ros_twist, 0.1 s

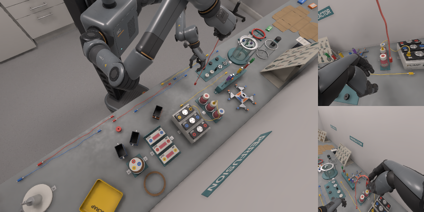R 586 -21 1374, 0 42 -91, 100 -1 -1, 0, tips 17 42 123, 25 61 127, 6 38 117, -14 43 56. L 551 121 970, 0 -32 -95, -100 -2 1, 32, tips 17 -22 123, 26 -71 124, 6 -71 125, -13 -40 67. Base. Camera 580 -574 1780, -13 38 -92, 89 45 6

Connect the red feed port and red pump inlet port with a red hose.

right_twist: {linear: {x: 0.000, y: 0.000, z: 0.000}, angular: {x: 0.00, y: 0.00, z: 0.00}}
right_gripper: {position: 0.000}
right_thumb: {thumb_x: 0.000, thumb_y: 0.000, thumb_z: 0.000}
right_index: {index_x: 0.000, index_y: 0.000, index_z: 0.000}
right_middle: {middle_x: 0.000, middle_y: 0.000, middle_z: 0.000}
right_ring: {ring_x: 0.000, ring_y: 0.000, ring_z: 0.000}
left_twist: {linear: {x: -0.012, y: -0.001, z: -0.017}, angular: {x: 0.00, y: 0.00, z: 0.00}}
left_gripper: {position: 0.033}
left_thumb: {thumb_x: 0.000, thumb_y: 0.000, thumb_z: 0.000}
left_index: {index_x: 0.000, index_y: 0.000, index_z: 0.000}
left_middle: {middle_x: 0.000, middle_y: 0.000, middle_z: 0.000}
left_ring: {ring_x: 0.000, ring_y: 0.000, ring_z: 0.000}
cmd_vel: {linear: {x: 0.000, y: 0.000}, angular: {z: 0.00}}
